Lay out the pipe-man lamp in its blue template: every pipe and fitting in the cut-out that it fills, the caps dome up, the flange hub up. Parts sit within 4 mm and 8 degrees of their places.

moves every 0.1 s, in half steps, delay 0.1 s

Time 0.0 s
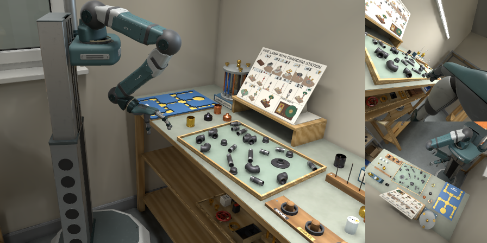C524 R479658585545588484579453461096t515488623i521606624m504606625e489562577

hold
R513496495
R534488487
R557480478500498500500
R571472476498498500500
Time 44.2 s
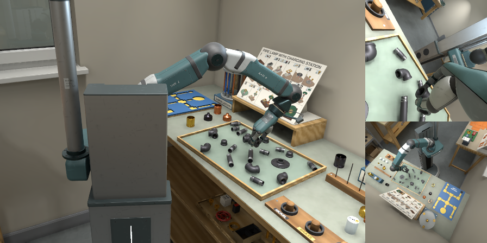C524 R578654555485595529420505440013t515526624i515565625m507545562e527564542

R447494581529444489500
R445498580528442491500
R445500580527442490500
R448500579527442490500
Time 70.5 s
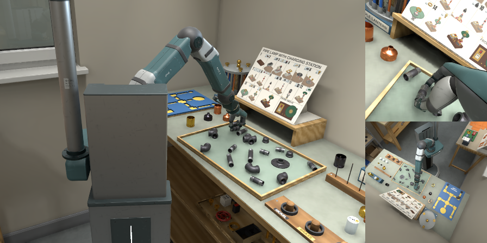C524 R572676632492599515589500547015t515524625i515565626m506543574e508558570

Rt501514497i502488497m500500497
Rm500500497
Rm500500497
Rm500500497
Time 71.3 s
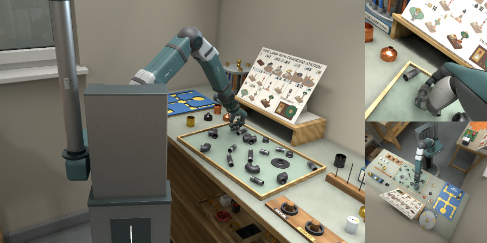C524 R572674632492599515589500547013t515525624i516564625m506544566e508557570

R488438507498496499500
R474438519495486496500
R453452535493476490500m500501499
R439472546493468488500
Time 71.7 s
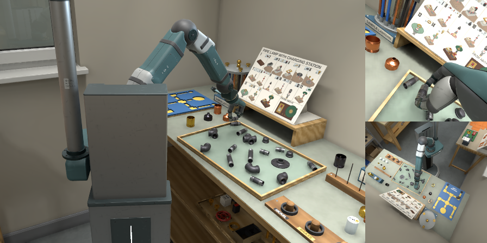C524 R568662634494599513585499553013t515525624i516564625m506544564e503551567

R434488551493466488500
R432498550493466488500
R432500550493466488500
R432500550493466488500
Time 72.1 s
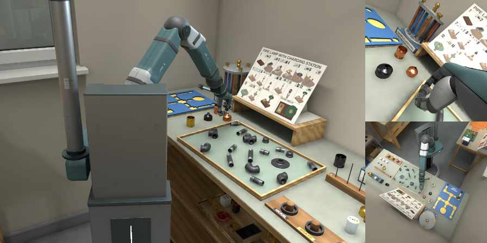C524 R555660644501600506569495572014t515525624i516564625m506545563e496548569

R432500552493466488500
R430500551495466487500
R431500549495466487500
R431500549495466487500
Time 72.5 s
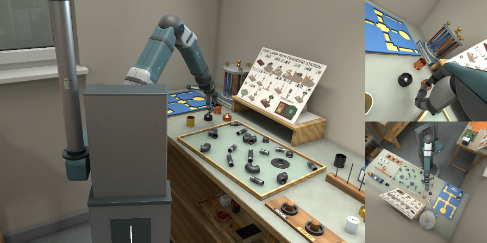C524 R541660654510599503548493587014t515525624i516564625m506545563e491548574

R431500549495466487500
R431500549496466485500
R431500549496466485500
R428500550496466485500
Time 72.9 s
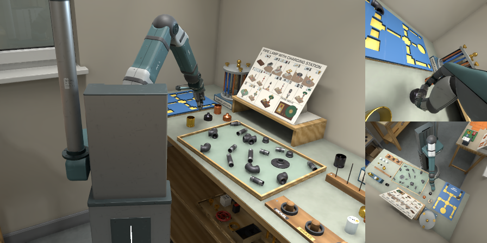C524 R527660664521598503524492597014t515525624i516564625m506545563e485548578

R428500550496468485500
R429500548498468486500
R429500548499468484500
R428500550499466484500
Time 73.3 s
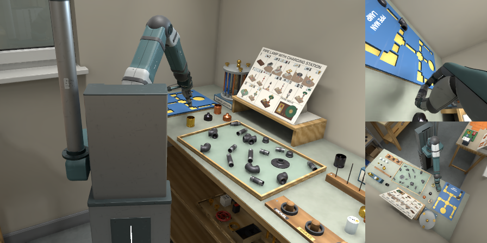C524 R513660675531595506500494600014t515526624i516564625m506545563e479550582

R426502549497466483500t502513497
R426502549500466482500
R427500548500468482500
R429500548500468482500
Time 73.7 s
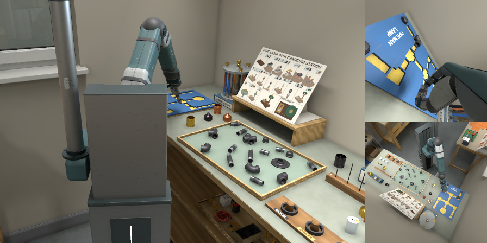C524 R499660685541590514474497597014t516526624i516564625m506545563e473552587

R430500547501470483500
R436502543500474485500
R444500536501476487500
R459500527502484490500
